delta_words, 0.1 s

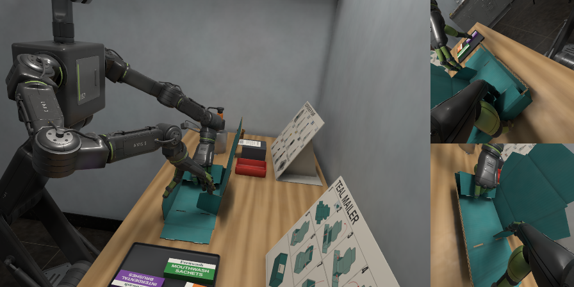R -47 507 975, -7 100 -6, 80 10 59, 96, tips 16 -26 115, 21 119 116, 3 126 114, -13 120 113, -28 116 93. L -17 565 1222, 4 99 16, 25 -16 96, 29, tips 17 -16 124, 14 -74 125, 6 -45 62, -10 -43 56, -22 -42 51. Base. Camera 1394, 3 32 95, 100 -8 0

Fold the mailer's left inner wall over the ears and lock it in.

R left 8 down 10 away 15 tipnear 1 cw 9 tipleft 2t500500500i500500500m501490506r500500500l500500500 L down 1 tipaway 0 close 15t503485498i502513498m500500501r500501500l500500500 B500500500
